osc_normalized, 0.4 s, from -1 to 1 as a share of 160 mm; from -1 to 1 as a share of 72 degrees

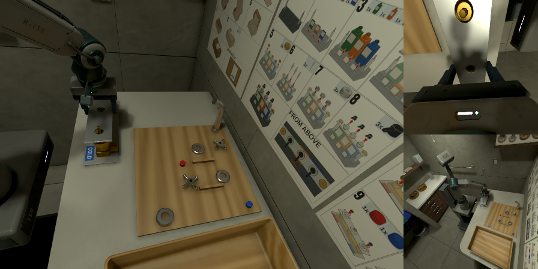R 357 175 979, 0 21 -98, -100 1 1, 69. Base. Camera 447 -379 1432, 33 63 -70, 94 -28 19

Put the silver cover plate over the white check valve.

[-0.002, 0.001, -0.095, 0.000, 0.000, 0.000, -0.08, 0.000, 0.000, 0.000]
